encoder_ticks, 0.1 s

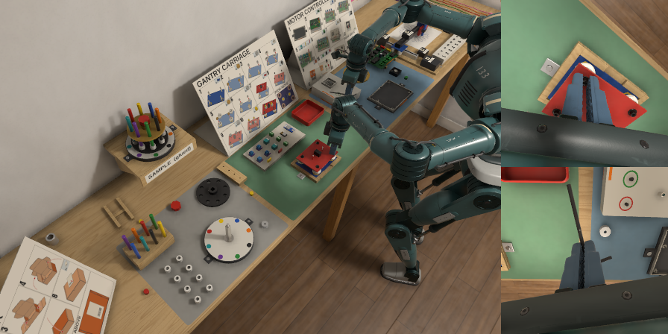R joints 94 15 -93 83 -86 88 -102, 483 -18 978, 0 0 -100, -18 -98 0, 3. L joints 92 45 -103 97 89 -78 53, 482 215 910, 1 1 -100, -1 100 1, 7. Torso joints 402. Base. Camera 457 1159 1946, 21 -59 -78, -94 -33 0
3114,2219,985,2997,1070,3046,892,3,3092,2556,877,3153,3059,1158,2649,7,402,0,0,2048

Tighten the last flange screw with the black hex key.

3112,2219,984,2998,1068,3044,892,0,3089,2553,876,3148,3061,1157,2322,0,404,0,0,2048
